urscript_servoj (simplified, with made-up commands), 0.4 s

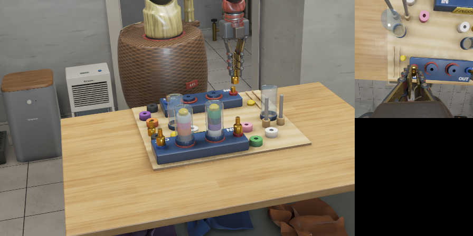R joints 7 7 34 100 -2 39 14, 523 -86 138, 2 -1 -100, -33 -94 0, 10. Torso joints 291. Base. Camera 1724 -1244 769, -72 54 -44, 62 78 -6
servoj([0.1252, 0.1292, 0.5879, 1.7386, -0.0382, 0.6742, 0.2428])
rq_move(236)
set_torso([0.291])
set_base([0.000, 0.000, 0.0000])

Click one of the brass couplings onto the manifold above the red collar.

servoj([0.1218, 0.1160, 0.6006, 1.7638, -0.0377, 0.6549, 0.2467])
rq_move(255)
set_base([0.000, 0.000, 0.0001])
